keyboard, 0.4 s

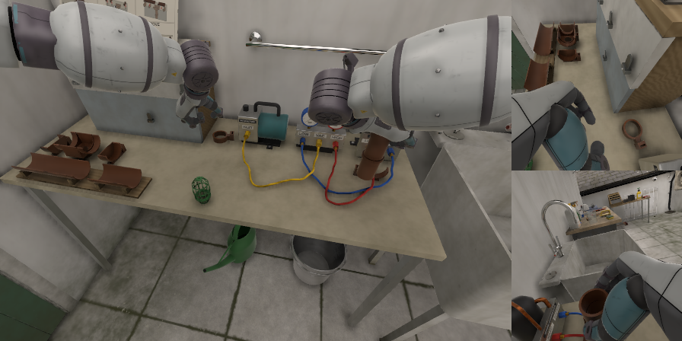R 331 355 518, 35 71 61, 87 -1 -49, 49, tips 22 22 153, 30 91 154, 5 91 154. L -156 421 687, 39 82 43, 91 -40 -7, 19, tips 24 -31 133, 25 -86 135, 9 -54 93. Base. Head 16 43. Camera 593, 0 69 73, 100 0 0

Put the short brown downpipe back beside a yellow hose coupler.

R> a61 w73 x15
